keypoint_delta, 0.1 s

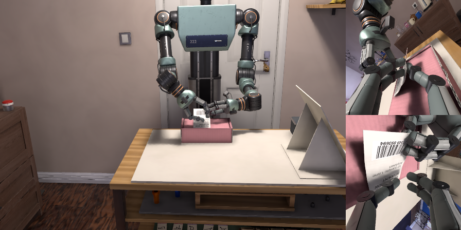R 123 467 1360, 69 71 -14, 71 -70 -5, 12, tips 0 -15 146, 12 14 146, -12 15 146. L 144 461 1426, -97 10 -20, -6 74 67, 0, tips 0 10 146, 12 -3 145, -12 -3 144. Base. Camera 592, -1 32 95, 100 3 0

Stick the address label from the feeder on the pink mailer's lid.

R498511500498502501504496500t500499499i500501500m500499500 L499497497501510508500516503t500491497i500507497m500507497 B500500500
